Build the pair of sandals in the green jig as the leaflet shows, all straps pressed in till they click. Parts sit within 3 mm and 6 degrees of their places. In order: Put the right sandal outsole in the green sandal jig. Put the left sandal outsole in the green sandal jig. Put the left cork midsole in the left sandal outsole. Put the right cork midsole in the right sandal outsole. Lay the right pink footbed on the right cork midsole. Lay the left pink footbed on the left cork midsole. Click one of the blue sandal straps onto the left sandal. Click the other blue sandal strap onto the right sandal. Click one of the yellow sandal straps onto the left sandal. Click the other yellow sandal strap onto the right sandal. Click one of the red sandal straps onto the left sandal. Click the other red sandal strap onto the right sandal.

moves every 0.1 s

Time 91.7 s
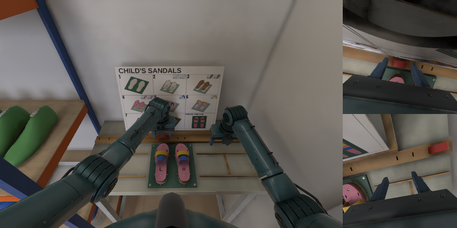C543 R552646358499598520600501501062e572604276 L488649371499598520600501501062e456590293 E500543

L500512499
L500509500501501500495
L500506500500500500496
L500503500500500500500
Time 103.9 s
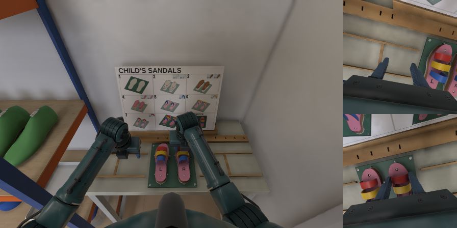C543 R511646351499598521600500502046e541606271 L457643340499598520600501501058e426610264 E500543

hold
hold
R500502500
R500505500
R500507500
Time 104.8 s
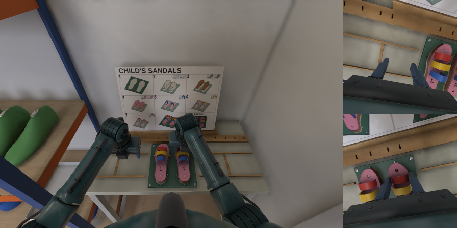C543 R511648351499598521600500502046e541606272 L457643340499598520600501501058e426610265 E500543

hold
R501504500
R501501500
R500498500
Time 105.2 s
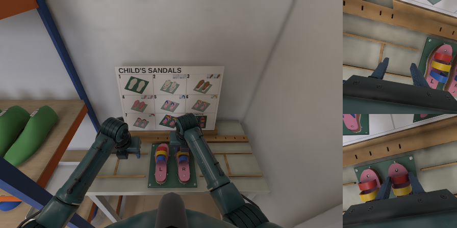C543 R511648351499598521600501502046e541606271 L457643340499598520600501501058e426610264 E500543

R500496500
R500496500
hold
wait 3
R500502500
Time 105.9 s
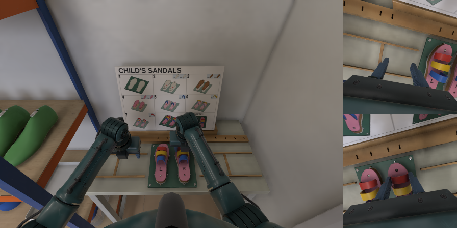C543 R511647351499598521600500502046e541606271 L457643340499598520600501501058e426610264 E500543

R500504500500500500513
hold
hold
hold
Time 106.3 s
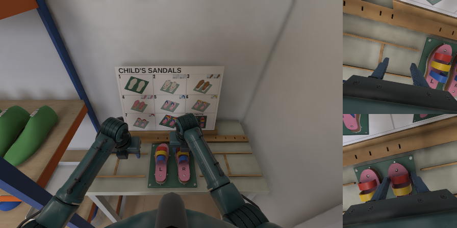C543 R511648351499598521600500502059e541606271 L457643340499598520600501501058e426610264 E500543

R500499500
R500491500
R501482500
R504478501
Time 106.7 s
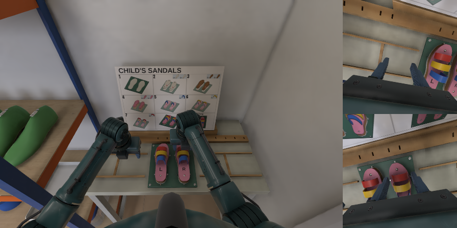C543 R511644351499598521600500502059e541606272 L457643340499598520600501501058e426610264 E500543

R510482502499501500500
R523489502
R535494500
R543496489
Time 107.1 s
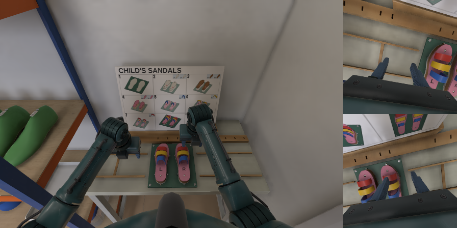C543 R520638351499598520600501501059e545606272 L457643340499598520600501501058e426610264 E500543

R546497479
R543497474
R537497475
R526498481
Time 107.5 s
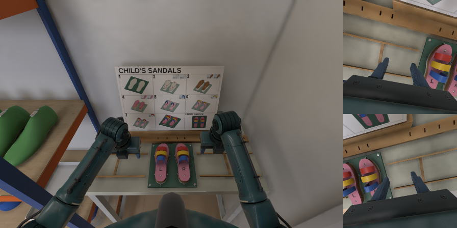C543 R540637340499598521600501501059e556612263 L457643340499598520600501501058e426610264 E500543

R516499488
R507500495
hold
hold
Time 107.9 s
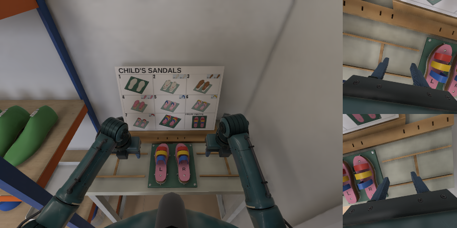C543 R542637338499598520600501501059e558613260 L457643340499598520600501501058e426610264 E500543

hold
hold
hold
hold
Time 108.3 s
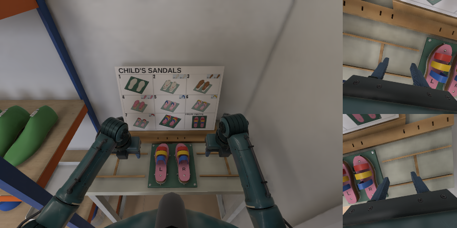C543 R542637338499598520600500501059e558613260 L457643340499598520600501501058e426610264 E500543

hold
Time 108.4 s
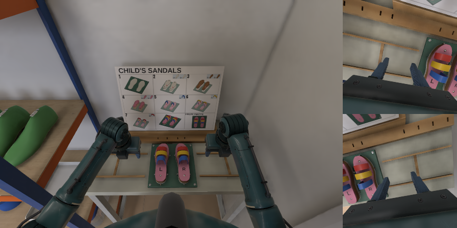C543 R542637338499598520600500501059e558613260 L457643340499598520600501501058e426610264 E500543

hold
hold
hold
hold
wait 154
done
